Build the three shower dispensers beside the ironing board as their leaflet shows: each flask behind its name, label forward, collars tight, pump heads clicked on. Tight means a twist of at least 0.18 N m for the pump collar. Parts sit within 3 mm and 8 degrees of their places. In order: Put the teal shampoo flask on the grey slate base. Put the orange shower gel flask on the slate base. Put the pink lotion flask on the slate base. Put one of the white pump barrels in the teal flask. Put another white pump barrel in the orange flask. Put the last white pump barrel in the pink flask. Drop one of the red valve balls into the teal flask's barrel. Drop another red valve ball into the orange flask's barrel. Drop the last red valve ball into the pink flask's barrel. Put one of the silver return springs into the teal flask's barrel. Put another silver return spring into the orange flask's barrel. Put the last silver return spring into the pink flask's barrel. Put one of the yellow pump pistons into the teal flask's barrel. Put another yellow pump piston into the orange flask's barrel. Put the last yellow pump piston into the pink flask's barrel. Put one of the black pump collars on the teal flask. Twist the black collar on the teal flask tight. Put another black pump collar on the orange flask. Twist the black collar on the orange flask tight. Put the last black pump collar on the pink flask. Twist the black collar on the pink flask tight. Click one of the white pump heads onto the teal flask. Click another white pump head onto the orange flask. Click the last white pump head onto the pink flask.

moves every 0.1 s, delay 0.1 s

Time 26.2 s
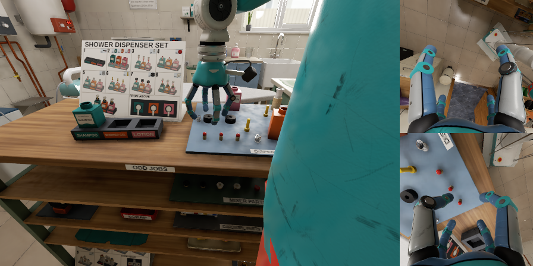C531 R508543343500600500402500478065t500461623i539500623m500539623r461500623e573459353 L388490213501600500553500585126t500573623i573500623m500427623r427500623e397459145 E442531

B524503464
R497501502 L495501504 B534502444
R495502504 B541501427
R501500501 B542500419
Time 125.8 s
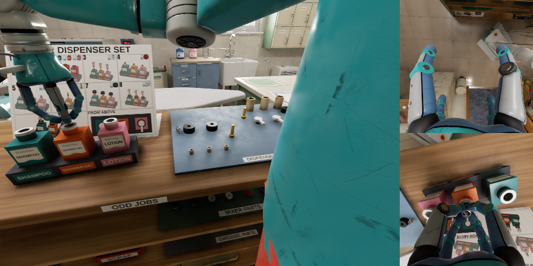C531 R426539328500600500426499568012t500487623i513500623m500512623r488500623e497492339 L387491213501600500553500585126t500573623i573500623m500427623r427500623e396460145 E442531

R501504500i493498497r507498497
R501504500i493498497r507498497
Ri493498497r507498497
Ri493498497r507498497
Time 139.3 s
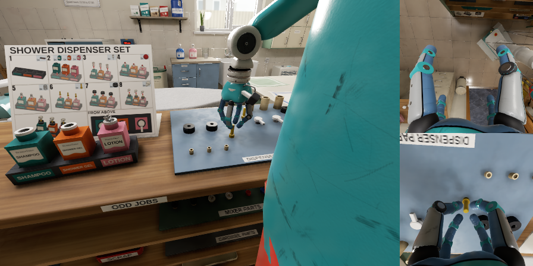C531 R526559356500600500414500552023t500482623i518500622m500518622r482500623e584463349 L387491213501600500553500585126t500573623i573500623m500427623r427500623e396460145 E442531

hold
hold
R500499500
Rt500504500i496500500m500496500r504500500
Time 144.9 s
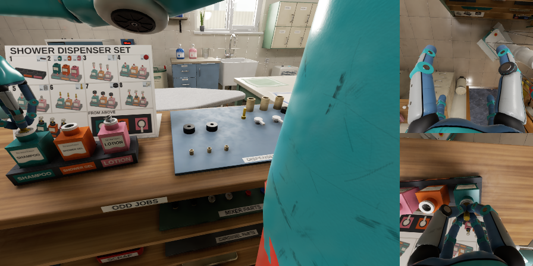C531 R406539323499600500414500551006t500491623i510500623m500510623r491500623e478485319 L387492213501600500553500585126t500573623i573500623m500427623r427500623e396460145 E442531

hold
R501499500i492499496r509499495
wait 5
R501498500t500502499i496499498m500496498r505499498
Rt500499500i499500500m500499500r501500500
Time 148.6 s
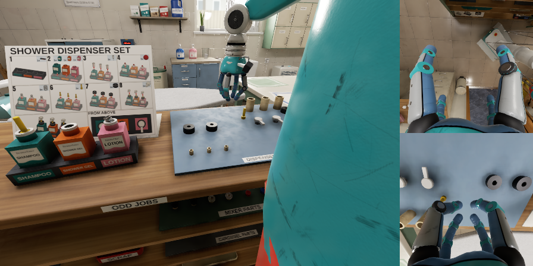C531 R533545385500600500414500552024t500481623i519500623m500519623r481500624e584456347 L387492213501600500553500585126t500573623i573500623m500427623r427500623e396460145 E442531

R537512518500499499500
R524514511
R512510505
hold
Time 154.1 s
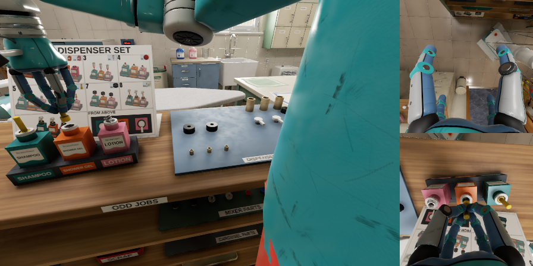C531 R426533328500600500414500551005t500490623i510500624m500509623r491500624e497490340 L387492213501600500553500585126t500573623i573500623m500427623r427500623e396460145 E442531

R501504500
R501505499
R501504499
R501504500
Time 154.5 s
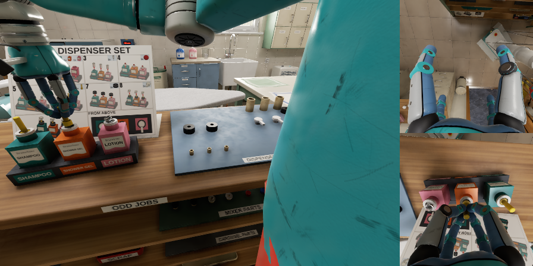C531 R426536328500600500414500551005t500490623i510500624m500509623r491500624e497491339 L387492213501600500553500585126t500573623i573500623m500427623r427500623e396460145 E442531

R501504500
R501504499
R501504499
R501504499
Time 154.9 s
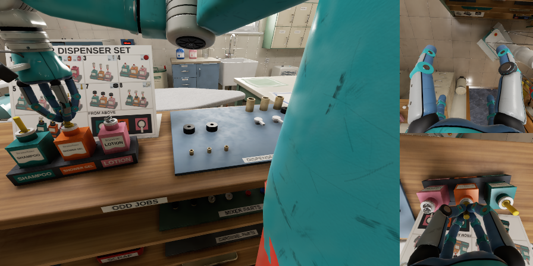C531 R426538328500600500414500551005t500490623i510500624m500509623r491500624e497492339 L387492213501600500553500585126t500573623i573500623m500427623r427500623e396460145 E442531

R501504500
R501502500
R501498499
hold
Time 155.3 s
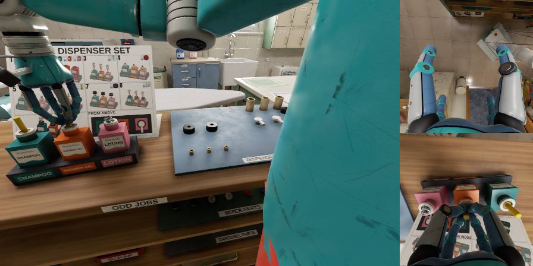C531 R426539328500600500414500551005t500490623i510500623m500509623r491500624e497492339 L387492213501600500553500585126t500573623i573500623m500427623r427500623e396460145 E442531

R500499500i490499495r509499496
hold
hold
hold
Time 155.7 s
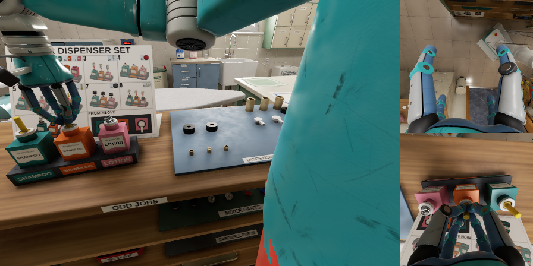C531 R426539328500600500414500551005t500490623i510500623m500509623r491500624e497492339 L387492213501600500553500585126t500573623i573500623m500427623r427500623e396460145 E442531

hold
hold
hold
hold
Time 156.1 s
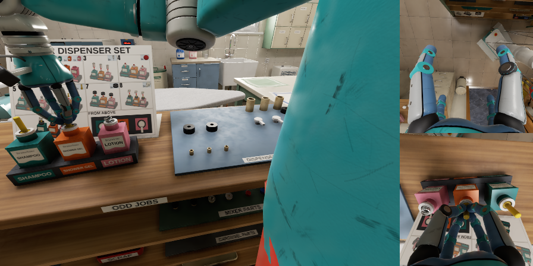C531 R426539328500600500414500551005t500490623i510500623m500509623r491500624e497492339 L387492213501600500553500585126t500573623i573500623m500427623r427500623e396460145 E442531

R501498500i491499495m500493496r509499495
Rt500502499i496500498m500497498r504500498
Rt500499500i501500500m500501500r499500500
R501497499t500498500i502500500m500501500r498500500
R501496499t500497500i503500500m500503500r497500500
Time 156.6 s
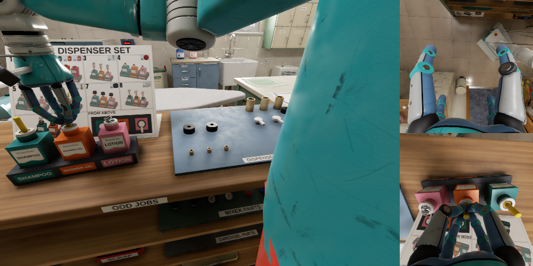C531 R426539328500600500414500551008t500489623i511500624m500511623r490500624e497492339 L387492213501600500553500585126t500573623i573500623m500427623r427500623e396460145 E442531

R501493499t500496500i504500500m500504500r496500500
R503483500t500493500i508500500m500508500r491500500
R507473501i506500500
R522471505r495500500e517485517
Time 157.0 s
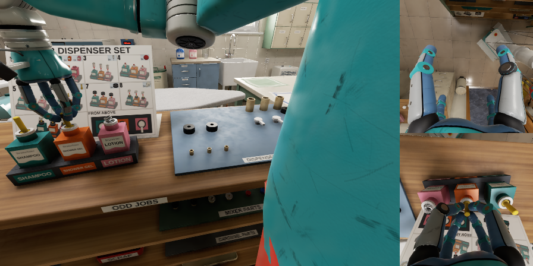C531 R427534328500600500414500551019t500483623i516500624m500516623r484500624e498490340 L387492213501600500553500585126t500573623i573500623m500427623r427500623e396460145 E442531

R540475510r498500500e533484527
R554489513e549494530
R561503514
R563509514
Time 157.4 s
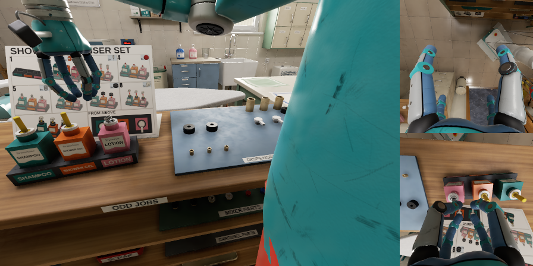C531 R444527333499600500414499551024t500481623i519500624m500519623r481500624e517487352 L387492213501600500553500585126t500573623i573500623m500427623r427500623e396460145 E442531

R563509514
R563508513
R563508512
R563508511
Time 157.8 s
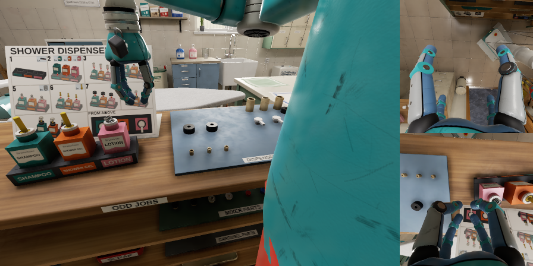C531 R472531339499600500414499551025t500481623i519500624m500519623r481500624e545485358 L387492213501600500553500585126t500573623i573500623m500427623r427500623e396460145 E442531

R563508511
R563508511
R563508510
R563507509
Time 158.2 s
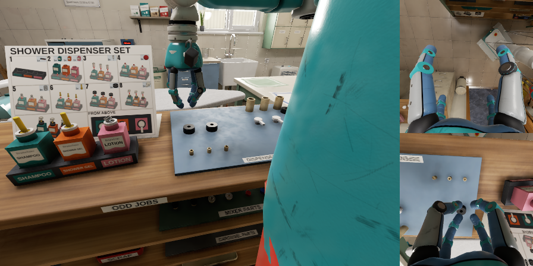C531 R499535344499600500414500551025t500481623i519500624m500519623r481500624e573471354 L387492213501600500553500585126t500573623i573500623m500427623r427500623e396460145 E442531

R563507509500499499500
R563507508
R563507507
R563506507
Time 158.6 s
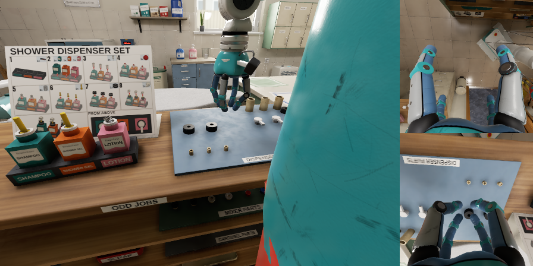C531 R526539347500600500414500551025t500481623i519500624m500519623r481500624e583437340 L387492213501600500553500585126t500573623i573500623m500427623r427500623e396460145 E442531

R563506508
R564506507
R564506506
R564506505
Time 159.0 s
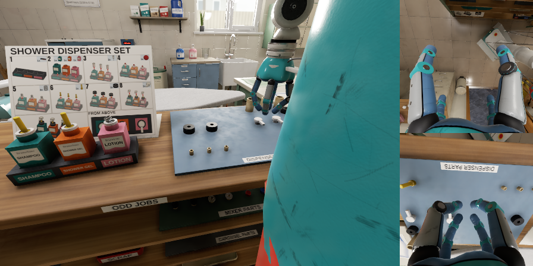C531 R557543351500600500414500552025t500481623i519500624m500519623r481500624e582424329 L387492213501600500553500585126t500573623i573500623m500427623r427500623e396460145 E442531

R563507504
R561507503
R555509502
R541512501
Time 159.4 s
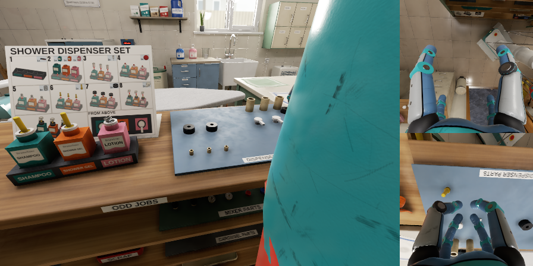C531 R580546352500600501414499552025t500481623i519500624m500519623r481500624e590426325 L387492213501600500553500585126t500573623i573500623m500427623r427500623e396460145 E442531

R526514500
R513509500
hold
hold
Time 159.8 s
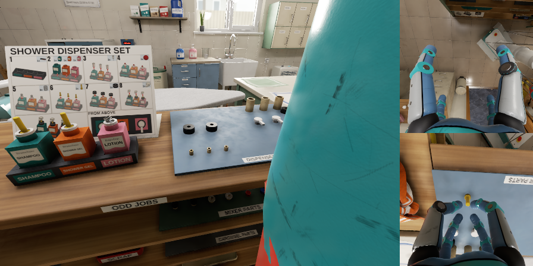C531 R590551353500600500414500551025t500481623i519500624m500519623r481500624e593429326 L387492213501600500553500585126t500573623i573500623m500427623r427500623e396460145 E442531

hold
R498510500e499511505
R496522501e497519514
R496525500e495520519
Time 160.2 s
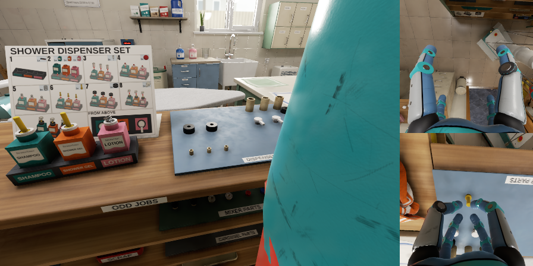C531 R589554353500600500414500551025t500481623i519500624m500519623r481500624e592432329 L387490213501600500553500585126t500573623i573500623m500427623r427500623e396459145 E442531

R498520500e496516517
R500512499e497511511
Re499504504
hold
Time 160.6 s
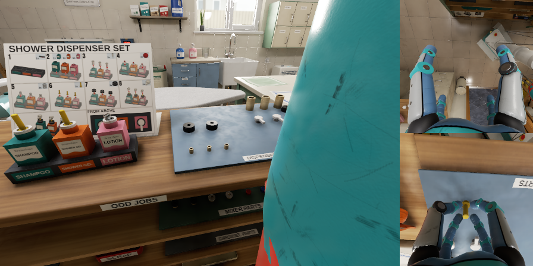C531 R588560353500600500414500551025t500481623i519500624m500519623r481500624e591436333 L387490213501600500553500585126t500573623i573500623m500427623r427500623e396459145 E442531

R500499500
hold
hold
R501499500t500506500i494500500m500494500r507500500
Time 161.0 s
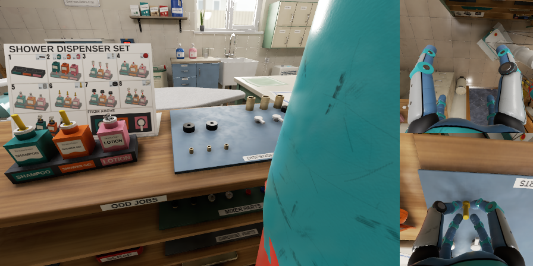C531 R588560353500600500414500551025t500481623i519500624m500519623r481500624e591436333 L387490213501600500553500585126t500573623i573500623m500427623r427500623e396459145 E442531

Rr507500500
R501499500t500506499i494500499r507500499
Rt500506500i493500500m500494500r508500499
Rt500505500i494500499m500494499r507500499
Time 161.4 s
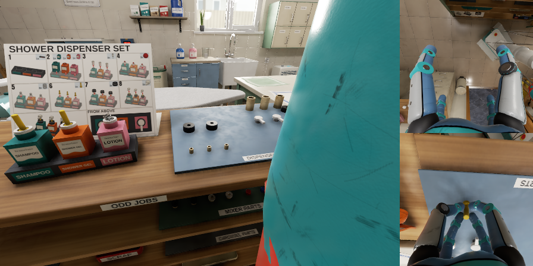C531 R589560353500600500414500551013t500487623i513500623m500514624r488500624e591436333 L387490213501600500553500585126t500573623i573500623m500427623r427500623e396459145 E442531

Rt500505500i494500499m500494499r506500499
Rt500501499i497500499m500497499r502500499
Rt500504497i492500496m500493496r507500496
Rt500506496i489500494m500490495r510500494
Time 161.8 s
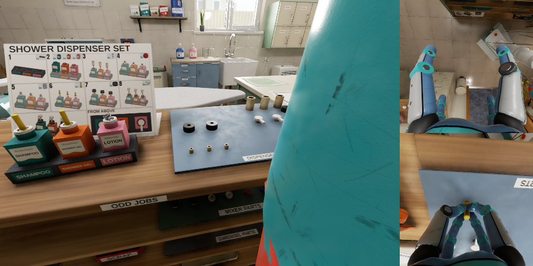C531 R589560353500600500414500551007t500490624i511500624m500511624r490500624e591436333 L387490213501600500553500585126t500573623i573500623m500427623r427500623e396459145 E442531

Rm500491495
R498492499i490500495
R494480499
R481473497
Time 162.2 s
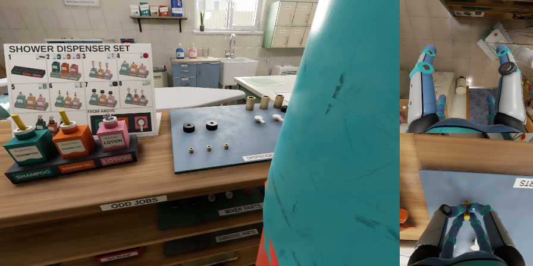C531 R588558353500600500414500551006t500491623i510500624m500510623r491500623e591433331 L387490213501600500553500585126t500573623i573500623m500427623r427500623e396459145 E442531

R462474495e484479494
R447480493e478484502
R439486492e479491506
R437489492e485499509
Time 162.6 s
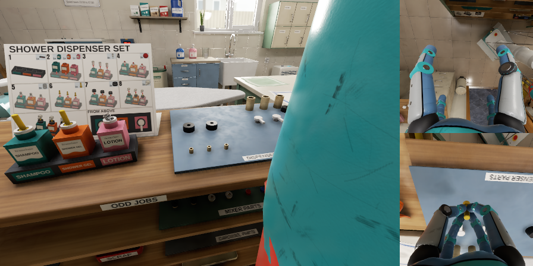C531 R570548350501600500414500551006t500491623i510500624m500510623r491500623e583426331 L387490213501600500553500585126t500573623i573500623m500427623r427500623e396459145 E442531

R437490492
R436489492
R436488492
R436488492
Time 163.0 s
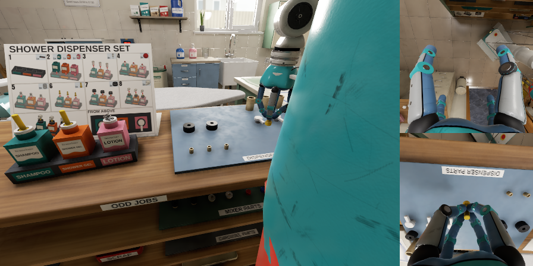C531 R542544347501600500414501551006t500491623i510500624m500510623r491500623e582433337 L387490213501600500553500585126t500573623i573500623m500427623r427500623e396459145 E442531

R436488492
R437488493
R439487493500501501500
R439487492e463579528
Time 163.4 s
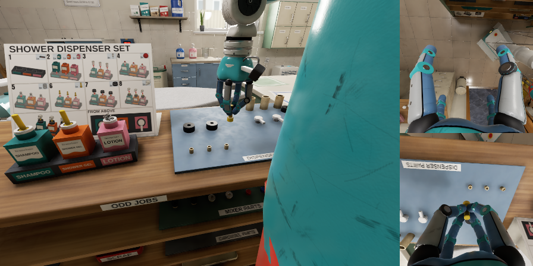C531 R514539344500600500414500551006t500491623i510500624m500510623r491500623e580464351 L387490213501600500553500585126t500573623i573500623m500427623r427500623e396459145 E442531

R438488491
R437488491
R437487491
R438487491
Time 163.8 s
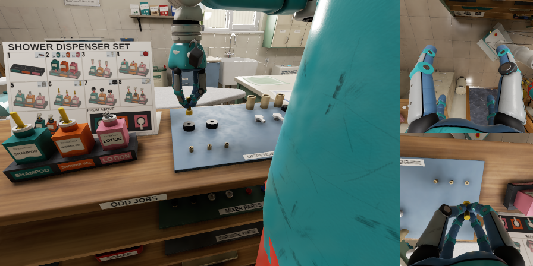C531 R487533340500600500414500552006t500491623i510500624m500510623r491500623e554485358 L387489213501600500553500585126t500573623i573500623m500427623r427500623e396459146 E442531

R438487490
R439488490e438496494
R442490492e442490490
R451494493500500501500e453496488
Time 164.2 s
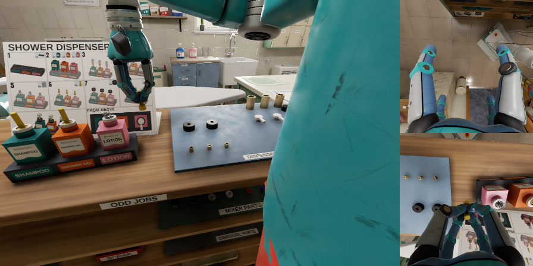C531 R460529336500600500414500551006t500491623i510500624m500510623r491500623e526487355 L387490213501600500553500585126t500573623i573500623m500427623r427500623e396459145 E442531

R466503494e468503489
R480506497
R492504499
hold
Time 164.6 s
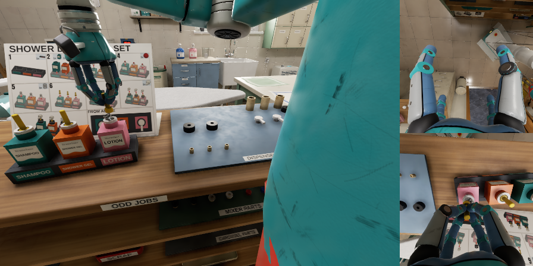C531 R446531334500600500414500551006t500491623i510500624m500510623r491500623e516488352 L387490213501600500553500585126t500573623i573500623m500427623r427500623e396459145 E442531

hold
Ri490499494m500492496r509499495
R502501500i490499494r509499495
R502503500i490499494r509499495
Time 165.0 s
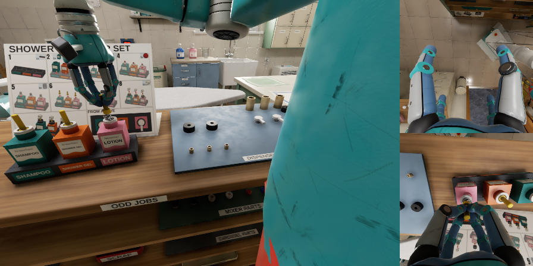C531 R446531335500600500414500551006t500491623i510500623m500510623r491500623e516488352 L387490213501600500553500585126t500573623i573500623m500427623r427500623e396459145 E442531

R502504500i490499495r509499495
R502505500i490499495r509499495
R501498500t500505498i490499495r509499496
Ri490499495r509499496
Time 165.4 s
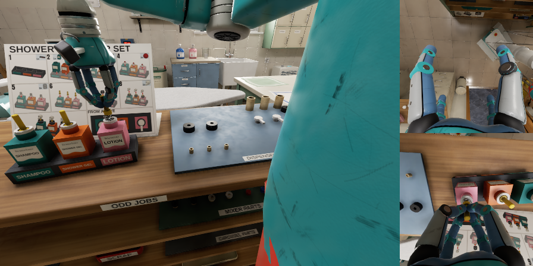C531 R446532335500600500414500551006t500491623i510500623m500510623r491500623e516488352 L387490213501600500553500585126t500573623i573500623m500427623r427500623e396459145 E442531

R501499500i490499495r509499495
Ri490499495r509499495
Ri490499495r509499495
Ri490499495r509499495
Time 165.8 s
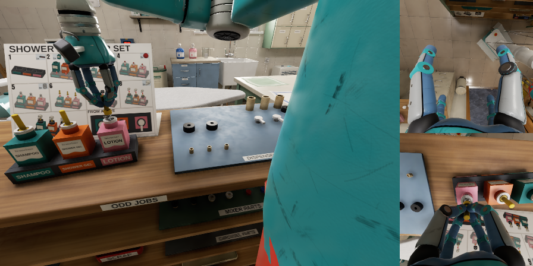C531 R447532335500600500414500551006t500491623i510500623m500510623r491500623e517488352 L387490213501600500553500585126t500573623i573500623m500427623r427500623e396459145 E442531

Ri490499495r509499495
Ri490499495r509499495
R502498500t500506497i490499495r509499495
R502497500i490498495r509498495
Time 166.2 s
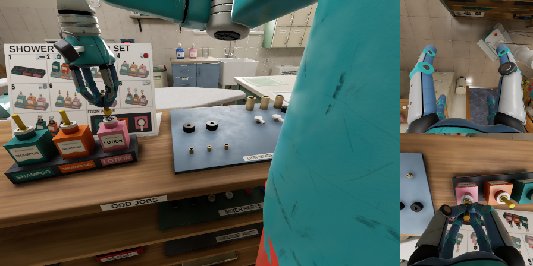C531 R447532335500600500414500551006t500491623i510500623m500510623r491500623e517488352 L387490213501600500553500585126t500573623i573500623m500427623r427500623e396459145 E442531

R501498499i490498495r509498495
R500499499i490498495r509498495
R500502499i490498495r509498495
R501504499i490498495r509498495
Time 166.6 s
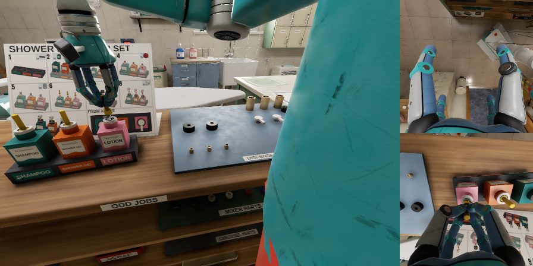C531 R447532335500600500414500551005t500491623i510500623m500510623r491500623e517488352 L387490213501600500553500585126t500573623i573500623m500427623r427500623e396459145 E442531

R501499500i490498495r509498495
R501498500i490498495r509498496
Ri490498495r509498496
R501499499i490498495r509498495
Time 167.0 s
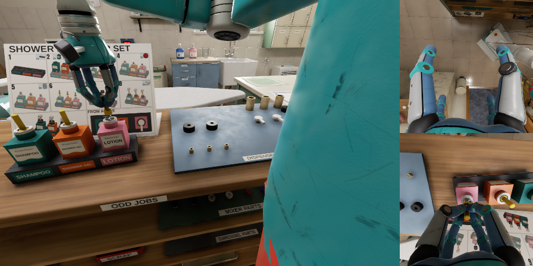C531 R447532335500600500414500551005t500491623i510500623m500510623r491500623e517488352 L387490213501600500553500585126t500573623i573500623m500427623r427500623e396459145 E442531

Ri490498495r509498495
Ri490498495r509498495
Ri490498495r509498495
Ri490498495r509498495
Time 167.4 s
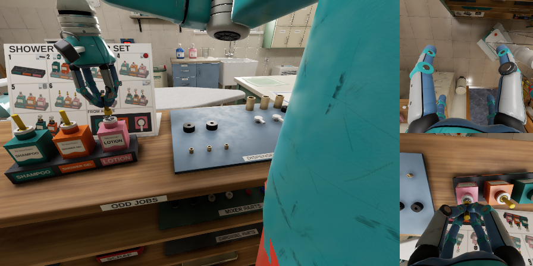C531 R447532335500600500414500551005t500491623i510500623m500510623r491500623e517488352 L387490213501600500553500585126t500573623i573500623m500427623r427500623e396459145 E442531

R501497500i490498495r509498495
Ri490498495r509498495
R500498501i490498495r509498495
R500500501i490498495r509498495
